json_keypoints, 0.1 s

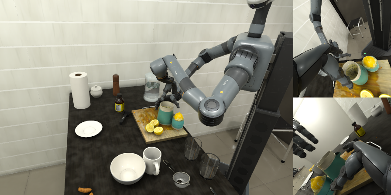R 417 139 89, -34 93 -14, 94 35 -1, 96, tips 17 -21 117, 30 114 118, 6 116 120, -19 115 116. L 397 202 199, 1 0 -100, 26 97 0, 96, tips 17 13 122, 29 -106 123, 6 -107 125, -18 -107 121. Camera 107 1121 702, 37 -79 -48, -89 -45 5
{"right": {"points": [458.6, 27.6, 105.5, 362.9, 118.9, 89.0, 471.7, 159.1, 88.2], "thumb": [17.0, -21.1, 117.2], "index": [30.0, 114.3, 118.2], "middle": [5.6, 115.8, 119.8], "ring": [-18.8, 115.1, 116.4]}, "left": {"points": [396.1, 202.1, 319.1, 411.9, 258.4, 199.4, 382.0, 146.3, 198.9], "thumb": [16.9, 12.6, 122.0], "index": [29.1, -106.0, 123.5], "middle": [5.6, -106.9, 124.6], "ring": [-18.0, -107.0, 121.0]}}

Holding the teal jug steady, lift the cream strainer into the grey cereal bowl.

{"right": {"points": [459.3, 27.4, 106.2, 363.7, 118.8, 89.4, 472.6, 158.8, 88.5], "thumb": [16.8, -21.8, 117.3], "index": [29.9, 114.4, 118.2], "middle": [5.6, 115.5, 119.6], "ring": [-19.2, 115.0, 116.5]}, "left": {"points": [396.1, 202.4, 318.9, 411.7, 258.7, 199.1, 382.0, 146.6, 198.7]}}
